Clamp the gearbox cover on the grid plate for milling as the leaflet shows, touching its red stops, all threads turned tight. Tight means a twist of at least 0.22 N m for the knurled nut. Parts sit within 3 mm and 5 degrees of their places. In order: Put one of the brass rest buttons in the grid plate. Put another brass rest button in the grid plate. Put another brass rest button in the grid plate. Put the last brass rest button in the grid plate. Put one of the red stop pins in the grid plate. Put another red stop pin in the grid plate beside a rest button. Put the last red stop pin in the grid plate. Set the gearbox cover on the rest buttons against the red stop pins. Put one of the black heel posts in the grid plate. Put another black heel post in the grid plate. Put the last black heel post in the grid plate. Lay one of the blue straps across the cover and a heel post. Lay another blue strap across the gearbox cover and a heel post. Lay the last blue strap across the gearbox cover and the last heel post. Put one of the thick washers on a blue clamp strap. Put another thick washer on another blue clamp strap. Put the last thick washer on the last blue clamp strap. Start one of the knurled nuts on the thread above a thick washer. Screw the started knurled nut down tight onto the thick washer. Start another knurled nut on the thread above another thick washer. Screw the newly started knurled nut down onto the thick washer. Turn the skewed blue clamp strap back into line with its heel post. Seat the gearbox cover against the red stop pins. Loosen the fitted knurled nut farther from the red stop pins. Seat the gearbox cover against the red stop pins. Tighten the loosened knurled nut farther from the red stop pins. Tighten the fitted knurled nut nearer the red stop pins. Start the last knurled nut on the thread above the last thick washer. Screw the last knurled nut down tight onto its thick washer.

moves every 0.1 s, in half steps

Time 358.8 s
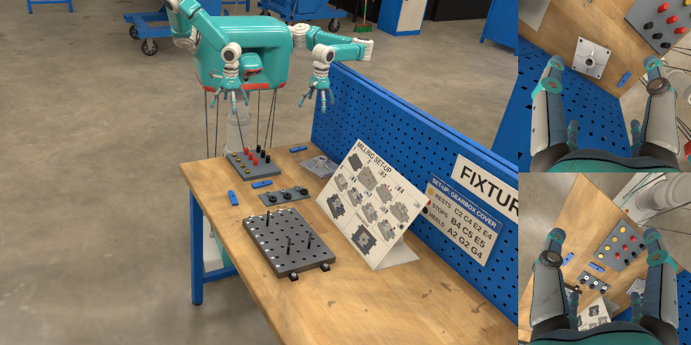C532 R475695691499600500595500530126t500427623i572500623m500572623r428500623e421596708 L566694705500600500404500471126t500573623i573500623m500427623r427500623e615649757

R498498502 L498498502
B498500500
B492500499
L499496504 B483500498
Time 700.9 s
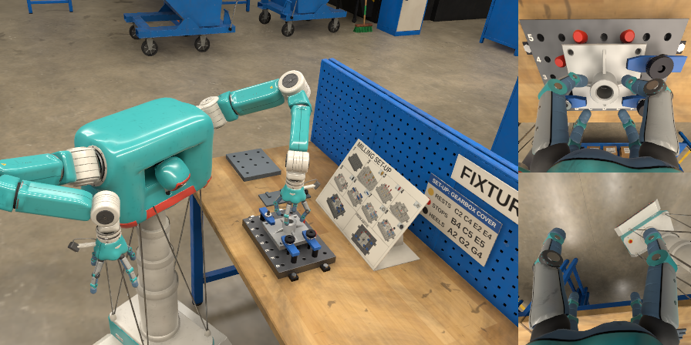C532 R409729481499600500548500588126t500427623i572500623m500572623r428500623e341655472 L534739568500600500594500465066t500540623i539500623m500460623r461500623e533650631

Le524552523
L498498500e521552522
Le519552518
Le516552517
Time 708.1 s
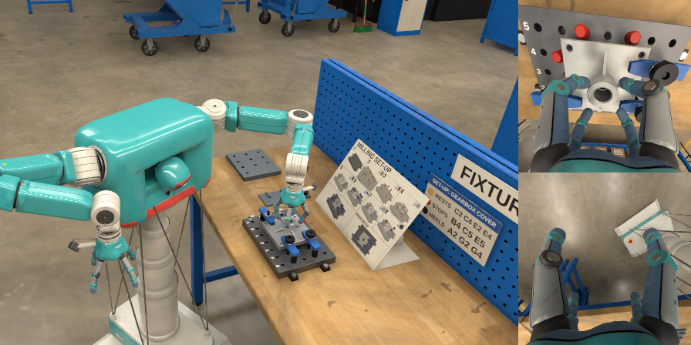C532 R409729481499600500548500588126t500427623i572500623m500572623r428500623e341655472 L534741567500600500598500478058t500535623i536500623m500464623r464500623e541688639

L495482444500438502500
L494492448500448500500
L496496474500474500500
hold
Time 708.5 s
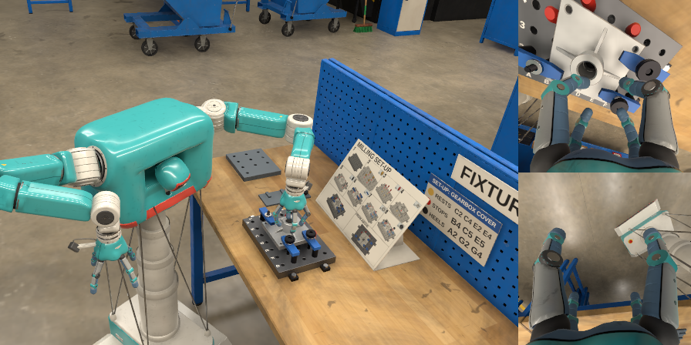C532 R409729481499600500548500588126t500427623i572500623m500572623r428500623e341655472 L534739558500600500599500512058t500536623i536500623m500464623r464500623e540688629

hold
hold
L497498470500472500500t500498499i497500499m500503499r503500499
L495500444500446500500t500491498i488500497m500512497r512500497
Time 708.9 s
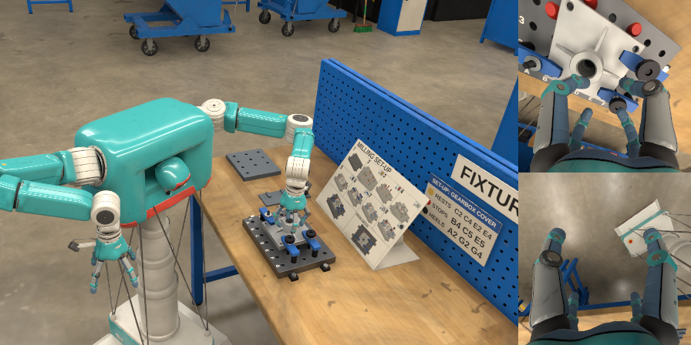C532 R409729481499600500548500588126t500427623i572500623m500572623r428500623e341655472 L534739555499600500598501521057t500535623i535500623m500464623r465500623e540688627

L495504444500448500500t500498499i497500499m500504499r503500499
L497506460500462500500t500492498i488500497m500512497r512500497
L497502480500480500500t500502502i503500502m500497502r497500502
Lt500501502
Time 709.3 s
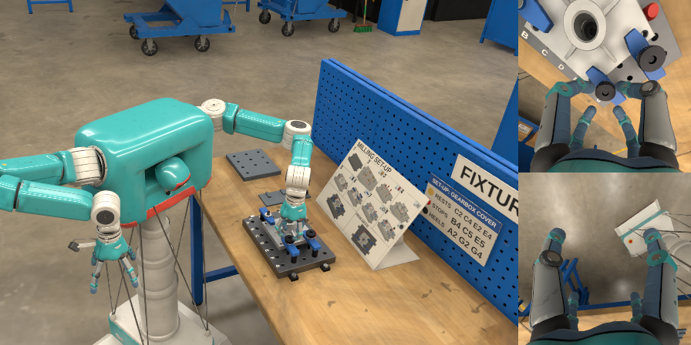C532 R409729481499600500548500588126t500427623i572500623m500572623r428500623e341655472 L533740546499600500588501548041t500528622i526500621m500474621r474500621e537689618

L498498500500498498500t500503501
Lt500501500
Lm500499500r499500500
Lt500497500i497500500m500503500r503500500
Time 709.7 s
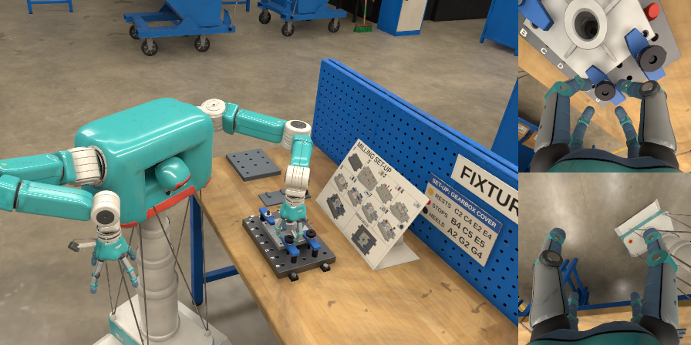C532 R409729481499600500548500588126t500427623i572500623m500572623r428500623e341655472 L533740546500600500587500549050t500531623i532500623m500468624r468500623e537689618

L500506502t500496499i493500498m500507498r507500498
L502516502t500497500i497500500m500503500r503500500
L500522500t500495499i493500498m500508498r508500498
L498520500t500501500i501500500m500499500r499500500
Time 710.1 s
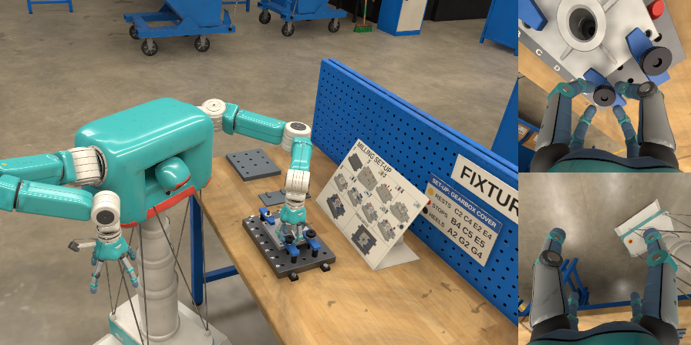C532 R409729481499600500548500588126t500427623i572500623m500572623r428500623e341655472 L533743546500600500587500549041t500528623i527500623m500473623r473500623e537691618

L498514500t500501500i501500500m500499500r499500500
L500510500t500502501i503500501r497500501
hold
hold
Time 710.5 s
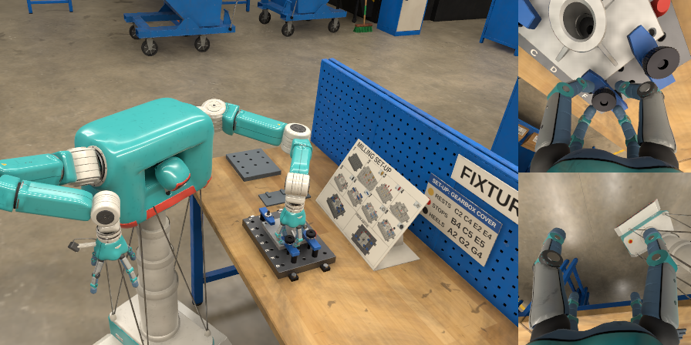C532 R409729481499600500548500588126t500427623i572500623m500572623r428500623e341655472 L534746546500600500587500549043t500528623i528500623m500473623r472500623e537692618

hold
Lt500495500i496500500m500503500r504500500
Lm500504500r505500500
Lt500494500i496500500r505500500
Lt500494500i496500500m500504500r505500500
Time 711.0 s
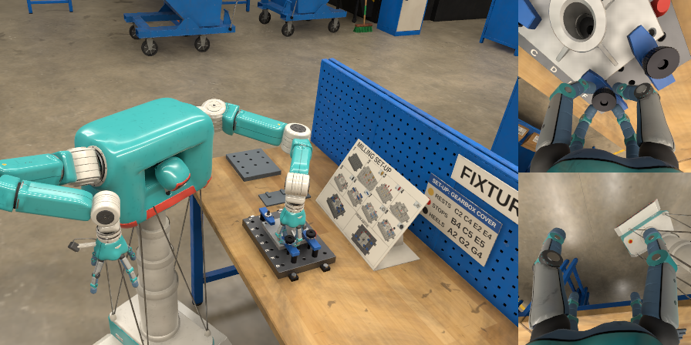C532 R409729481499600500548500588126t500427623i572500623m500572623r428500623e341655472 L534746546500600500587500549035t500524623i525500623m500475623r476500623e537692618

Lt500495500i496500500m500504500r505500500
Li496500500m500504500r505500500
Lt500500499i498500500m500499500r501500500
Lt500490495i488500495m500512495r513500494
Lt500481490i476500487m500524487r524500486
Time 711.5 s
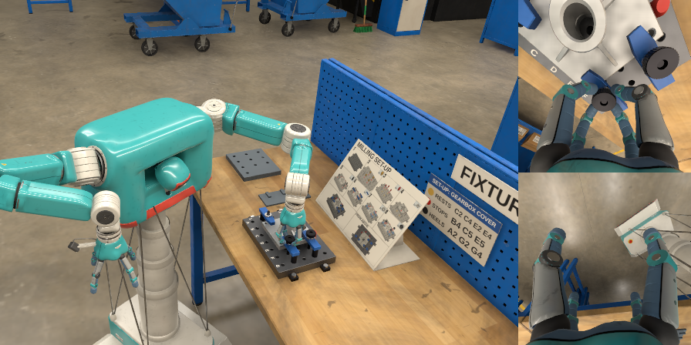C532 R409729481499600500548500588126t500427623i572500623m500572623r428500623e341655472 L534746546500600500587500549029t500520623i522500623m500478623r479500623e537692618

Lt500475486i468500480m500532480r532500479
L498496500500508500500
L498496500500540500500i470500481m500530481
L498496500500572500500
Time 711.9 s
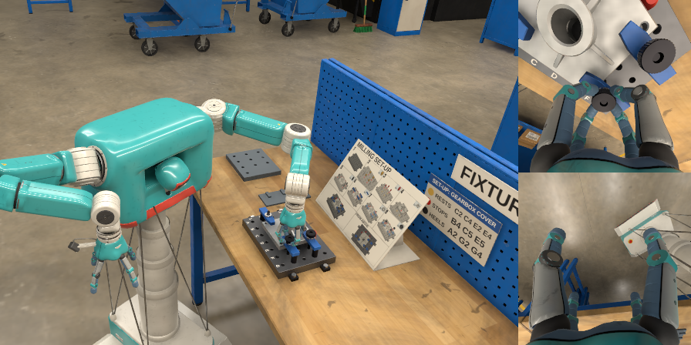C532 R409729481499600500548500588126t500427623i572500623m500572623r428500623e341655472 L534746546500600500595500531027t500519623i521500622m500479622r480500622e537692618

L498496500500588500500
L498496502498594500500
L498496502498594500500
L498496502500594500500
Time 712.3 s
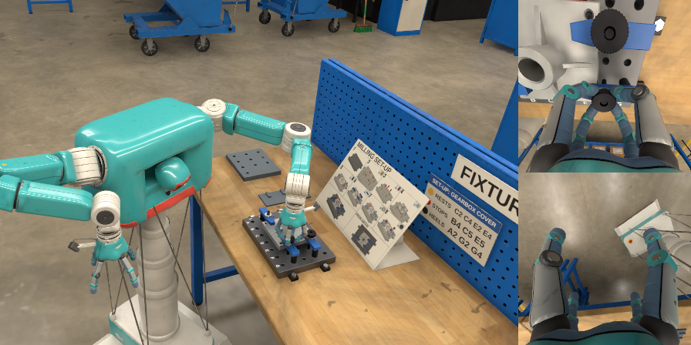C532 R409729481499600500548500588126t500427623i572500623m500572623r428500623e341655472 L534746546499600500593501463027t500519623i521500622m500479622r480500622e537691618

L498496502500594498500
L498496502498594498500
L498494502498592500500
L498494502500592500500
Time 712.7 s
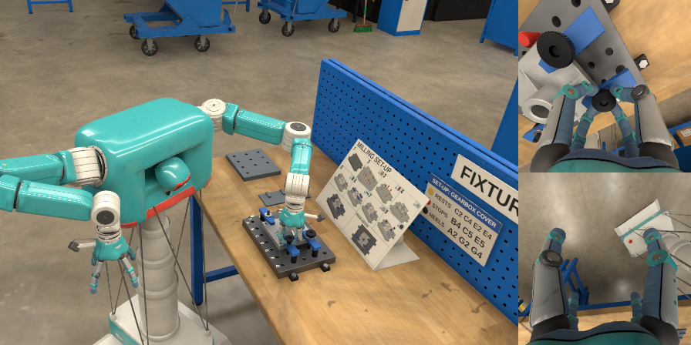C532 R409729481499600500548500588126t500427623i572500623m500572623r428500623e341655472 L533746546499600500548500412027t500519623i521500622m500479622r480500622e537691618

L500496502500594500500
L500494502500588500500
L500494502500556498500
L500494502500522498500
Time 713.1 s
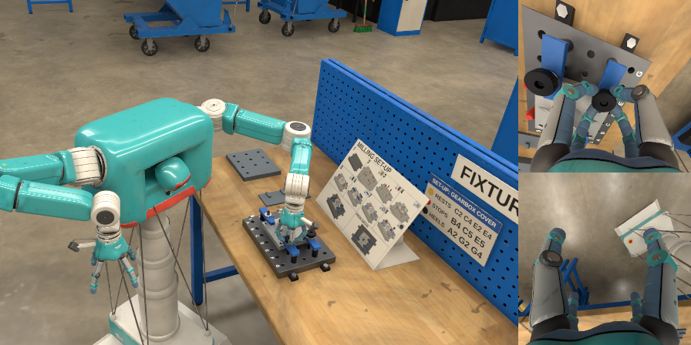C532 R409729481499600500548500588126t500427623i572500623m500572623r428500623e341655472 L533746546500600500500500400027t500519623i520500622m500479622r480500622e537690618

hold
hold
L500494502500546500500
L500494502500592500500
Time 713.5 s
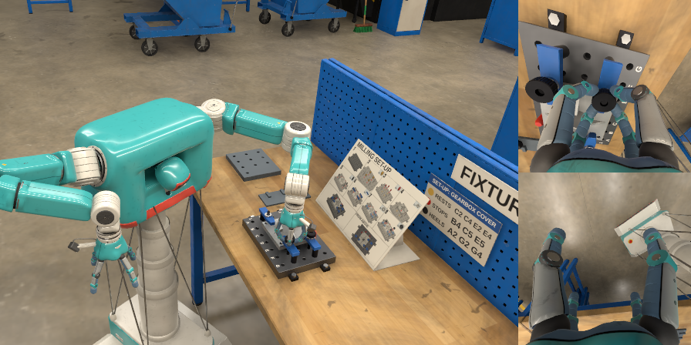C532 R409729481499600500548500588126t500427623i572500623m500572623r428500623e341655472 L533746546500600500478500402027t500519623i520500622m500479622r480500622e537690618

L500494502498612500500
L500494502498614500500
L500494502500614498500
L500496502500608498500
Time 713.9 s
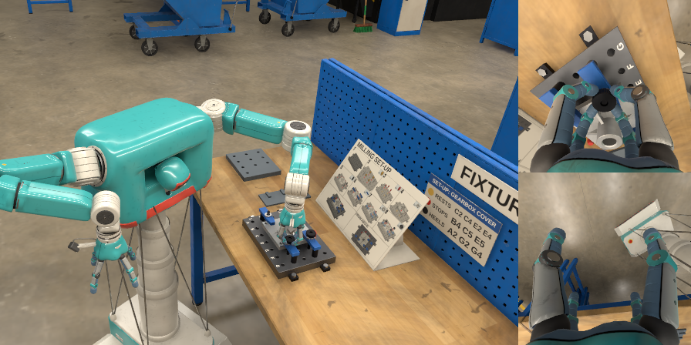C532 R409729481499600500548500588126t500427623i572500623m500572623r428500623e341655472 L533746546500600500414500448027t500519623i521500622m500478622r480500622e537689618

L500496502500572500500
Lt500480488
hold
hold
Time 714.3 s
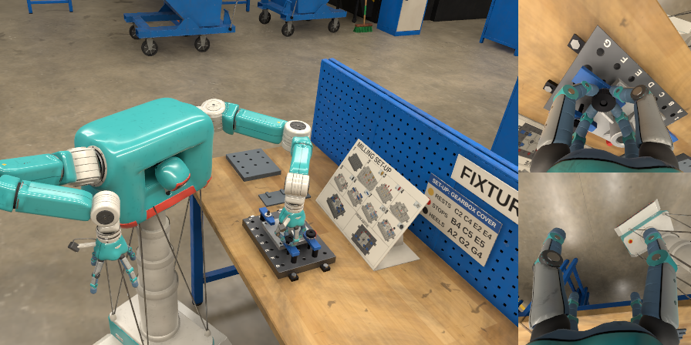C532 R409729481499600500548500588126t500427623i572500623m500572623r428500623e341655472 L533746546499600500406499467027t500518622i520500622m500478622r480500622e537689618

L502496502498546498500
L502496502498590498500
L502496502500608498500
L504496499500602498500
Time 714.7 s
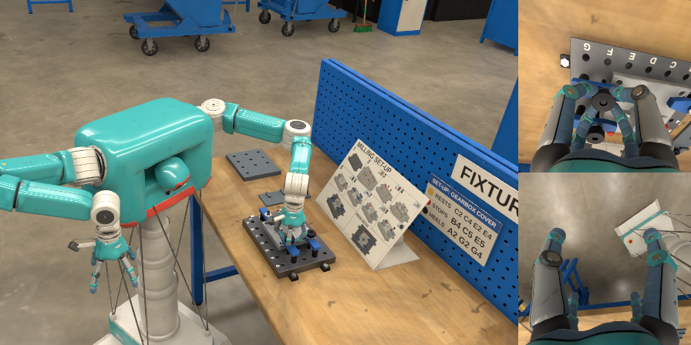C532 R409729481499600500548500588126t500427623i572500623m500572623r428500623e341655472 L533746546500600500403500526027t500519622i521500622m500479622r481500622e537689618

L502496500500566500500
hold
hold
hold
Lt500483491i475500487m500524487r523500487
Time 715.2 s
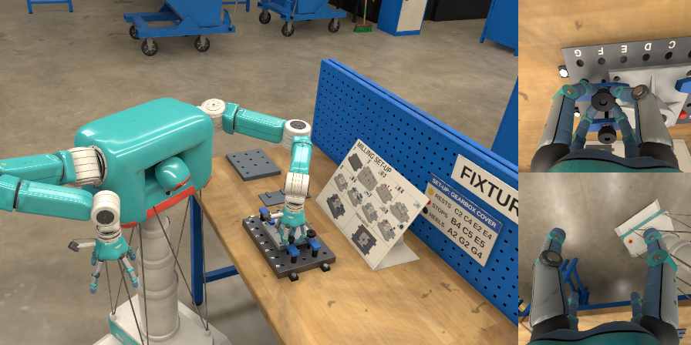C532 R409729481499600500548500588126t500427623i572500623m500572623r428500623e341655472 L533746546499600500410499543027t500519623i522500622m500479622r481500622e537689618

L500496498500500500500t500494498i491500497m500509497r508500497
Lt500501500i501500500m500499500r499500500
Lt500502500i502500500m500498500r498500500
Lt500503500i503500500m500497500r497500500
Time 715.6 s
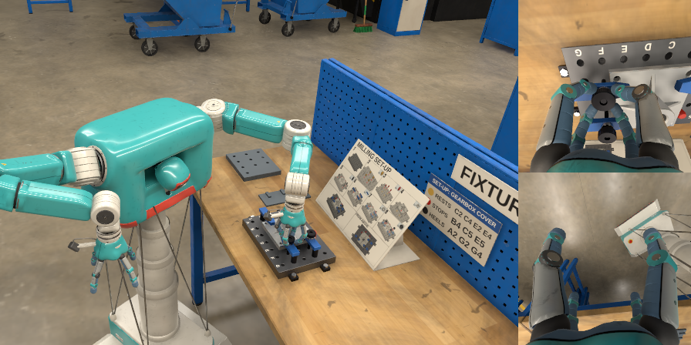C532 R409729481499600500548500588126t500427623i572500623m500572623r428500623e341655472 L533746546499600501409499542032t500522623i524500623m500476623r478500623e537689618

L500494500t500504500i503500500m500497500r497500500
L500484500498494500500t500510500i508500500m500491500r490500500
L498472502500482500500i506500500m500494500r490500500
L498474502500460500500t500506500i505500500m500495500r493500500
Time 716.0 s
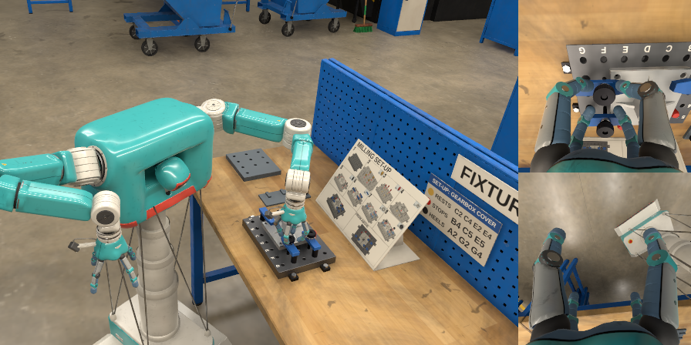C532 R409729481499600500548500588126t500427623i572500623m500572623r428500623e341655472 L533742546499600500406499533048t500531623i530500623m500470623r470500623e537687618

L500482502500436500500
L503486503500426500500
L507486505500424500500
L507490505500424500500
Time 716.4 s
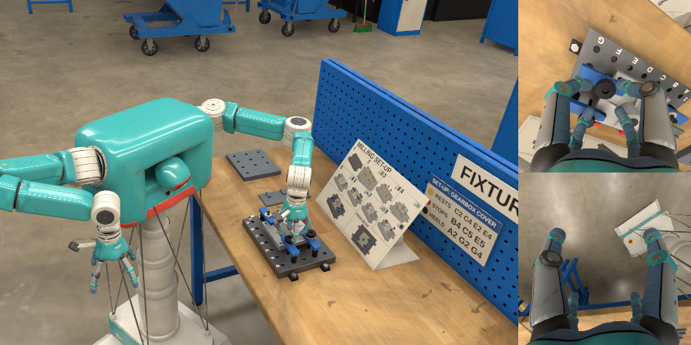C532 R409729481499600500548500588126t500427623i572500623m500572623r428500623e341655472 L535740547499600500402499480050t500532623i531500623m500469623r469500623e538686619

L509492504502424500500
L510492506502424500500
L510494506500424500500
L510494506500424500500
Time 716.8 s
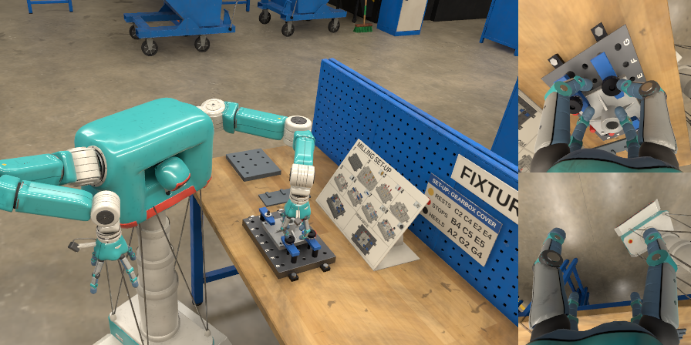C532 R409729481499600500548500588126t500427623i572500623m500572623r428500623e341655472 L537739548500600500428500430050t500532623i531500623m500469623r469500623e538685620

L510496506500424500500
L510496506500424500500
L512496508500424500500
L512496508500424500500
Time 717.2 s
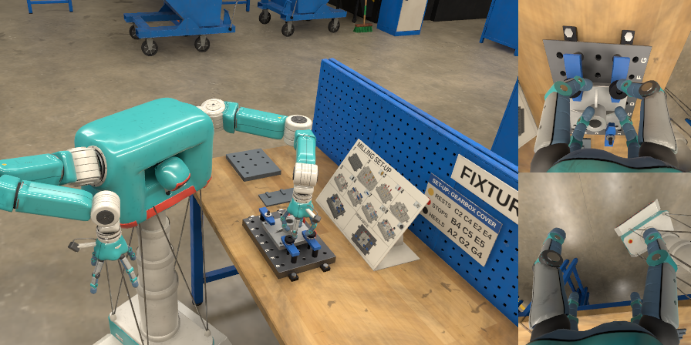C532 R409729481499600500548500588126t500427623i572500623m500572623r428500623e341655472 L539739549500600500477500403050t500532623i531500623m500469623r469500623e538685621

L510498506500424500500
L510498506500424500500
L512498506500424500500
L512498506502424500500
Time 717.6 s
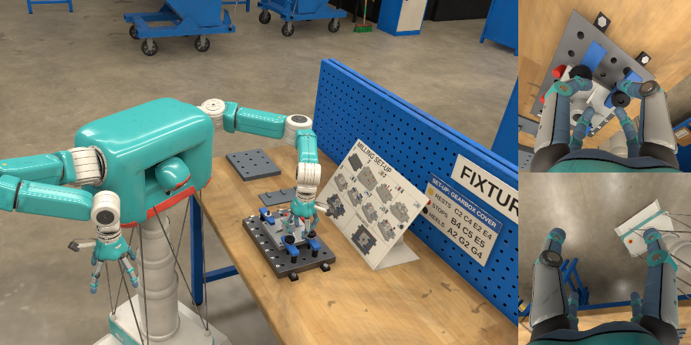C532 R409729481499600500548500588126t500427623i572500623m500572623r428500623e341655472 L542739550500600500533500406050t500532623i531500623m500469623r469500623e539685622

L510498506502424500500
L510496506500424500500
L510498508500424500500
L510498508500424500500e502492508
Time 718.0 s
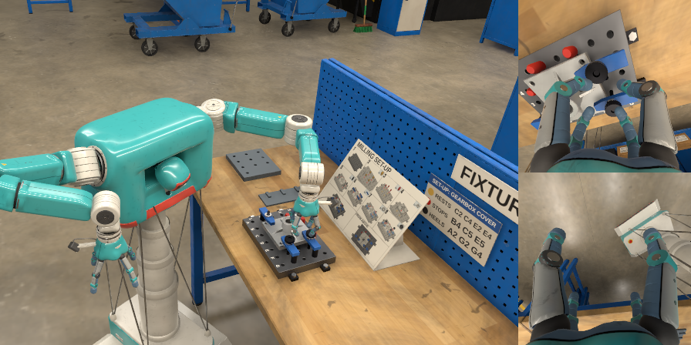C532 R409729481499600500548500588126t500427623i572500623m500572623r428500623e341655472 L544739551500600500579500438050t500532623i531500623m500469623r469500623e539685623

L512498506500424500500
L511496504500422500500
L510496506500424500500
L510496508500424500500
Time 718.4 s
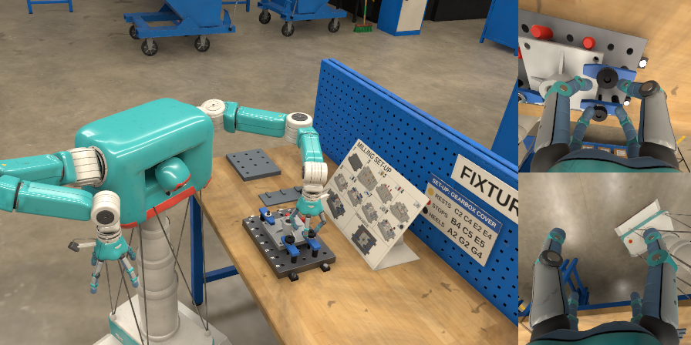C532 R409729481499600500548500588126t500427623i572500623m500572623r428500623e341655472 L547739552500600500600500491050t500532623i531500623m500469623r469500623e539684624

L510498506500424500500
L512498506500424500500
L512500506500424500500
L510500506500424500500
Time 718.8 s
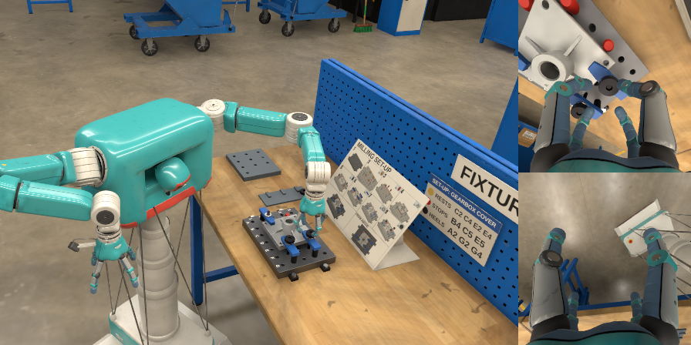C532 R409729481499600500548500588126t500427623i572500623m500572623r428500623e341655472 L549739553500600500589500546050t500532623i531500623m500469623r469500623e539684625

L510500506500426500500
L510502506500436500500
L508502506500452502500
L505500505500474502500
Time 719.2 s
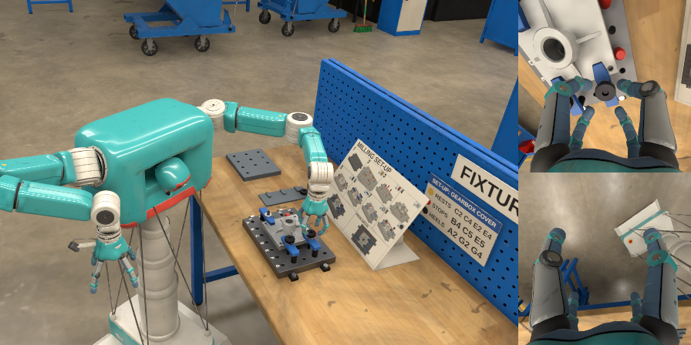C532 R409729481499600500548500588126t500427623i572500623m500572623r428500623e341655472 L551740554499600500562501579050t500532623i531500623m500469623r469500623e540685626

L500498502500490500500
L498498500
hold
L498498500500500500500t500497500i497500500m500503500r503500500
L498506500500490500500t500495499i494500499m500505499r506500499
